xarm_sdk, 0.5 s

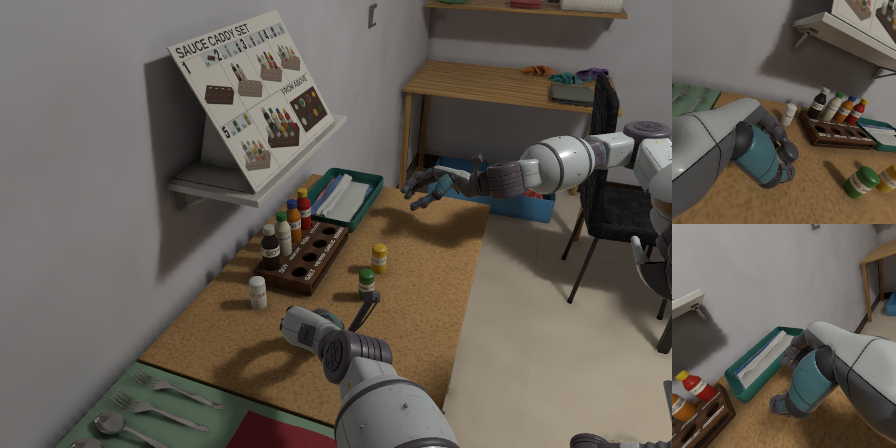R 715 -408 95, 74 42 -53, 50 -87 1, 58, tips 21 19 153, 30 97 155, 6 97 154. L 780 112 67, 9 -77 -64, -100 -8 -4, 31, tips 21 -32 153, 30 -82 155, 6 -83 154. Base. Camera 487 792 768, 30 -79 -53, -94 -35 0
right.set_servo_cartesian([714.8, -407.7, 95.2, 178.8, -58.1, 30.7])
right.set_gripper_position(412)
right.move_thumb(21.4, 18.9, 153.1)
right.move_index(30.1, 96.7, 154.5)
right.move_middle(5.8, 97.1, 154.3)
left.set_servo_cartesian([780.0, 111.6, 66.6, -176.2, -50.4, -88.0])
left.set_gripper_position(220)
left.move_thumb(21.0, -31.5, 153.2)
left.move_index(30.1, -82.1, 154.6)
left.move_middle(5.9, -83.4, 154.3)
base.move(0.0, 0.0, 0.0)

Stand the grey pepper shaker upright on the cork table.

right.set_servo_cartesian([715.0, -407.5, 95.1, 178.8, -58.1, 30.7])
right.set_gripper_position(413)
right.move_thumb(21.4, 18.2, 153.4)
right.move_index(29.9, 97.2, 154.3)
right.move_middle(5.8, 97.1, 154.2)
left.set_servo_cartesian([792.7, 111.8, 63.1, -177.9, -65.0, -76.1])
left.set_gripper_position(112)
left.move_thumb(21.4, -41.3, 151.4)
left.move_index(29.9, -76.4, 153.3)
left.move_middle(6.4, -79.3, 152.5)
base.move(0.0, -0.1, 0.0)
